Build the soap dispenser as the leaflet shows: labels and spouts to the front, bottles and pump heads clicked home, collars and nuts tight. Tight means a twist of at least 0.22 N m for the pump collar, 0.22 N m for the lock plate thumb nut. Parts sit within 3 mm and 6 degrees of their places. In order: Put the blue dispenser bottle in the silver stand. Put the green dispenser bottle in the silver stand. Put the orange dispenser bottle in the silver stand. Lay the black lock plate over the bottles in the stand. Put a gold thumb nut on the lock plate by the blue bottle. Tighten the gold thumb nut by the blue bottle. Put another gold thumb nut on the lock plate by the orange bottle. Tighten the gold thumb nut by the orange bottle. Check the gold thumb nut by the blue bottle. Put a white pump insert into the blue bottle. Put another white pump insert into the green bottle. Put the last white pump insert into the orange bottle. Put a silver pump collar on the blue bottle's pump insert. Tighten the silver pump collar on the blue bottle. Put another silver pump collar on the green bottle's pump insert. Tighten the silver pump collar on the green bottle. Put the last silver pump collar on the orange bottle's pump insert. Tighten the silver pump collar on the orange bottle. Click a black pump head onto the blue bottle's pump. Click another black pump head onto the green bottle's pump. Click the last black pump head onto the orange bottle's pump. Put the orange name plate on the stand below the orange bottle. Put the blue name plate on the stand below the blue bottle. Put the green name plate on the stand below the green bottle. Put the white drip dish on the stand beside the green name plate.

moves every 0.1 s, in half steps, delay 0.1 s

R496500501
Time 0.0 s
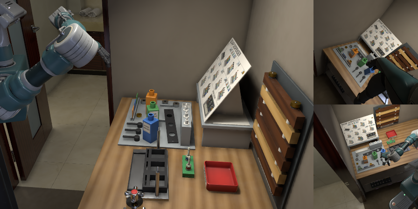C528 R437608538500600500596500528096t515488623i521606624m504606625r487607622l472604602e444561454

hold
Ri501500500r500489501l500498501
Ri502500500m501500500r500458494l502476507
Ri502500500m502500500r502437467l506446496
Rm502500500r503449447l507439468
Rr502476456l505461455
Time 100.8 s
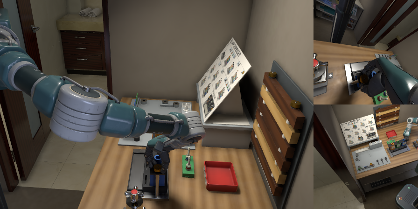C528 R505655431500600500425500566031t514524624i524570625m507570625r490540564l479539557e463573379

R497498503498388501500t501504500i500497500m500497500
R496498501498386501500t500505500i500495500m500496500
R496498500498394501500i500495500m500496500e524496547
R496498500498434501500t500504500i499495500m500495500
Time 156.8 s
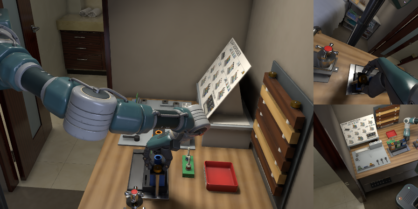C528 R505654432499600499409500542033t510523624i524571625m506570625r490541559l478541554e466576384

Rt503500500l500500503
Rr500500502l500500502
Rl500500502
Rt501500500r500500502
Rr500500502
Rr500500502
R498498501500496500500r500500502l501499502
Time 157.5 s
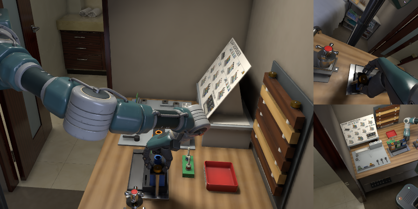C528 R505654432499600499409500542034t515522624i524571626m506571625r490540564l478540558e466576384

R498498501500472500500
R496498501500448500500t500502500i500496499m500498500
R497500503500438500500t500508500i500494499m500495500e520498535
R497500503500440500500t500509500i500494500
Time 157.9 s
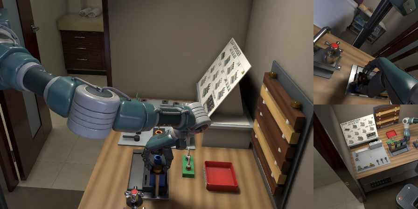C528 R505654432499600499403499524033t515522624i524571626m506571625r490540566l479539560e468577387

R498498501500462500500t500504500m500495500
R496498500500486500500t500498500i500496500m500495500
R496498500t500501500i500499500m501500500
Rt501513497i499495498m500497498r500500499l500500499
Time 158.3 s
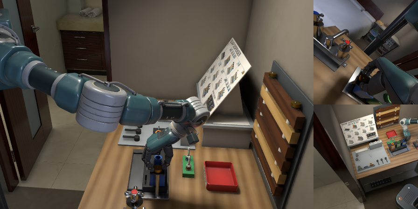C528 R505654432499600500400499495023t515527624i524565626m506565625r490540566l479539560e471576391

Rt503525492i498491497m499492496r500500497l500500497
R496498501500504500500t504530489i498486495m499488495
R494498502500524500500r500500497l501500497
R494498500499548498500i498485495m500489495r500500497l501501498
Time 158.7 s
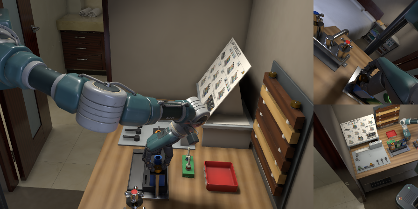C528 R505654432499600500400499498019t514530624i524564625m506563624r491540563l479539557e470576390

R494498500500558500500l501501498
R494498502500560500500t508528489m499488495r500500497l500500498
R496496501500560500500t511529489i497488496l500500498e482492468
R497496503500556500500t513528490i497490496r499500497l500500498
